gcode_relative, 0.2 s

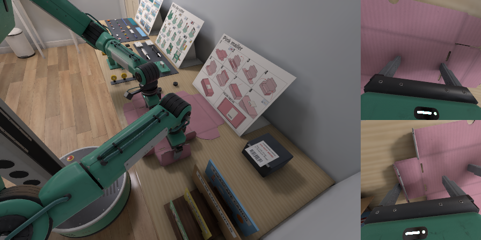R 528 -277 44, -1 14 -99, -13 98 14, 105. L 502 -68 15, 0 0 -100, -13 99 0, 99. Base. Camera 421 -621 569, 26 63 -74, 94 -32 5

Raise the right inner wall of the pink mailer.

T1 G91 G1 X0.1 Y11.3 Z-9.4 A1.7 B0.3 C-0.1 S104.0
T2 G91 G1 X0.0 Y0.0 Z0.0 A0.0 B0.0 C0.0 S100.0
